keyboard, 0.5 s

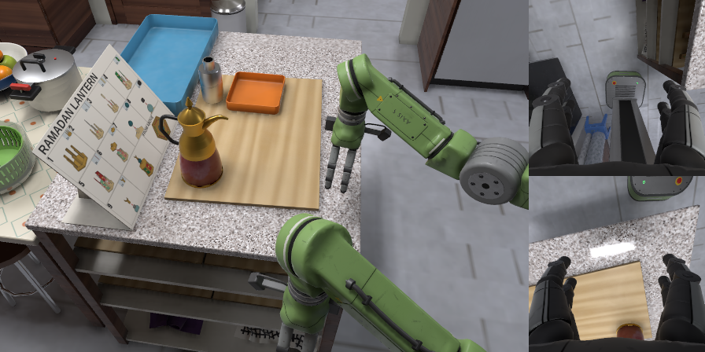R 178 752 699, 0 100 0, -33 0 -94, 126, tips 18 -74 147, 18 74 147, -18 74 147, -18 -74 147. L 53 702 275, 0 100 0, 33 0 94, 126, tips 18 74 147, 18 -74 147, -18 -74 147, -18 74 147. Base. Camera 879, -1 75 66, 100 2 0

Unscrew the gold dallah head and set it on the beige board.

B -24 -132 10.7
